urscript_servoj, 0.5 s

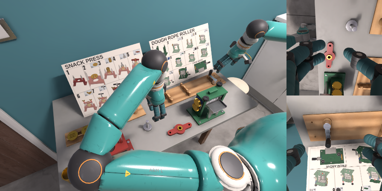R joints 111 78 -56 120 95 -97 -21, 486 -200 182, 26 1 -97, -1 100 1, 90, tips 0 -55 145, 12 53 147, -12 53 147. L joints 124 99 -65 126 -59 103 60, 365 283 221, -1 0 -100, 100 0 -1, 28, tips 0 23 145, 12 -22 147, -12 -22 147. Torso joints 371. Base. Camera 54 446 726, 61 -24 -75, -41 -91 -5
servoj([1.9454, 1.3548, -0.9762, 2.0862, 1.6518, -1.6880, -0.3746]) # right
rq_move(72) # right
set_thumb([0.000, -0.055, 0.145]) # right
set_index([0.012, 0.053, 0.147]) # right
set_middle([-0.012, 0.053, 0.147]) # right
servoj([2.1725, 1.7281, -1.1288, 2.1983, -1.0305, 1.7949, 1.0512]) # left
rq_move(199) # left
set_thumb([0.000, 0.023, 0.145]) # left
set_index([0.012, -0.022, 0.147]) # left
set_middle([-0.012, -0.022, 0.147]) # left
set_torso([0.371])
set_base([0.000, 0.000, 0.0000])

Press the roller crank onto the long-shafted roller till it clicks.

servoj([1.7925, 1.3865, -1.0780, 2.0912, 1.4839, -1.5045, -0.4342]) # right
set_thumb([0.000, -0.054, 0.146]) # right
servoj([2.1778, 1.7276, -1.1255, 2.1958, -1.0269, 1.8010, 1.0528]) # left
rq_move(198) # left
set_thumb([0.000, 0.024, 0.145]) # left
set_torso([0.369])
set_base([0.000, 0.000, 0.0002])
